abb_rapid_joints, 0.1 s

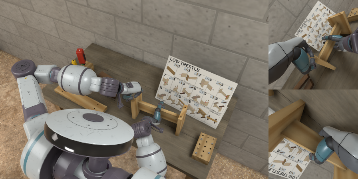R joints 41 10 -42 125 156 78 38, 676 19 99, 98 8 16, 16 2 -99, 24, tips 22 29 150, 30 81 151, 5 66 151. L joints 115 63 -87 141 46 -73 52, 591 160 189, 20 15 -97, -88 46 -11, 0, tips 24 -46 133, 27 -69 135, 9 -56 79. Torso joints 406. Base. Camera -73 -300 1222, 53 36 -77, 51 -86 -4
T_ROB_R: MoveAbsJ [40.7,9.6,-42.1,125.5,156.4,77.7,37.6], vmax, fine, tool0;
T_ROB_R: g_MoveTo 24.3;
T_ROB_R: Set_thumb [21.9,28.8,149.5];
T_ROB_R: Set_index [30.3,80.5,150.8];
T_ROB_R: Set_middle [5.4,66.4,150.7];
T_ROB_L: MoveAbsJ [115.4,63.1,-87.1,141.0,46.4,-73.4,52.3], vmax, fine, tool0;
T_ROB_L: g_MoveTo 0.0;
T_ROB_L: Set_thumb [24.2,-46.2,132.9];
T_ROB_L: Set_index [27.3,-69.0,135.1];
T_ROB_L: Set_middle [8.9,-55.8,78.9];
Set_torso [406.5];
Set_base [0.0,0.0,0.0];

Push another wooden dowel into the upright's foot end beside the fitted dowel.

T_ROB_R: MoveAbsJ [40.8,9.6,-42.2,125.5,156.4,77.9,37.3], vmax, fine, tool0;
T_ROB_R: g_MoveTo 9.2;
T_ROB_R: Set_thumb [25.8,71.6,134.6];
T_ROB_R: Set_index [30.1,66.2,147.8];
T_ROB_R: Set_middle [6.3,58.8,147.3];
T_ROB_L: MoveAbsJ [115.1,63.1,-87.2,141.0,46.0,-73.3,52.4], vmax, fine, tool0;
T_ROB_L: g_MoveTo 0.1;
T_ROB_L: Set_thumb [26.1,-53.2,129.7];
T_ROB_L: Set_index [28.5,-63.0,132.1];
T_ROB_L: Set_middle [8.8,-55.3,79.5];
